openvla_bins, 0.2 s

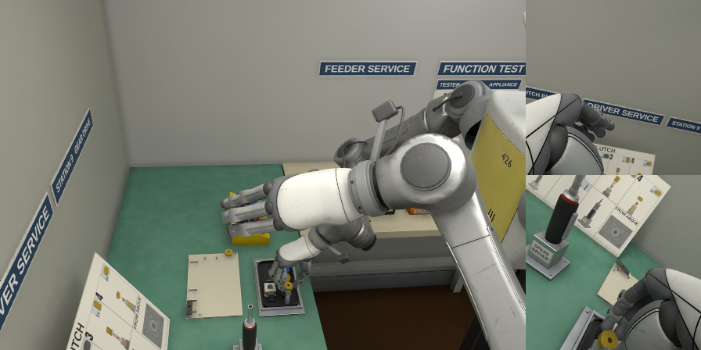R 69 289 1165, -8 83 56, -99 -1 -14, 17, tips 16 34 134, 26 67 135, 7 67 135, -11 47 60. L 11 36 625, -35 17 92, 91 -18 38, 104, tips 9 10 133, 25 -112 135, 7 -113 135, -11 -113 131. Camera 1776, 4 -82 -56

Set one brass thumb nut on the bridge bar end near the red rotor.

128 130 129 128 128 128 4 128 128 128 128 128 128 128 128 128 128 128 128 128 128 128 128 128 128 255 128 128 128 128 128 128 128 128 128 128 128 128
